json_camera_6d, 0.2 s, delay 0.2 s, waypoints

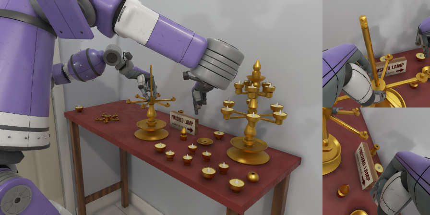R 139 17 1025, 0 96 29, -7 -29 96, 0, tips 21 44 80, 18 48 125, 6 44 74, -10 40 66. L -41 -44 1076, 32 95 0, -67 23 -70, 11, tips 15 -29 124, 15 -66 125, 6 -45 63, -10 -43 56. Base. Camera 431, 1 -96 -29
{"right": {"position": [0.139, 0.017, 1.025], "rotation": [-0.998, 0.015, -0.064, -0.066, -0.286, 0.956], "gripper": 0.000, "thumb": [0.021, 0.044, 0.080], "index": [0.018, 0.048, 0.125], "middle": [0.006, 0.044, 0.074], "ring": [-0.010, 0.040, 0.066]}, "left": {"position": [-0.041, -0.044, 1.076], "rotation": [0.665, -0.229, -0.711, -0.673, 0.228, -0.703], "gripper": 0.011, "thumb": [0.015, -0.029, 0.124], "index": [0.015, -0.066, 0.125], "middle": [0.006, -0.045, 0.063], "ring": [-0.010, -0.043, 0.056]}, "base": [0.000, 0.000, 0.000]}

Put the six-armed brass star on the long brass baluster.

{"right": {"position": [0.135, 0.003, 1.039], "rotation": [-0.997, -0.060, 0.045, 0.061, -0.292, 0.955], "gripper": 0.000, "thumb": [0.021, 0.044, 0.082], "index": [0.017, 0.048, 0.125], "middle": [0.006, 0.043, 0.074], "ring": [-0.010, 0.040, 0.066]}, "left": {"position": [-0.042, -0.042, 1.076], "rotation": [0.667, -0.227, -0.710, -0.673, 0.226, -0.704], "gripper": 0.012, "thumb": [0.015, -0.028, 0.124], "index": [0.015, -0.067, 0.125], "middle": [0.006, -0.045, 0.063], "ring": [-0.010, -0.043, 0.056]}, "base": [0.000, 0.000, 0.000]}
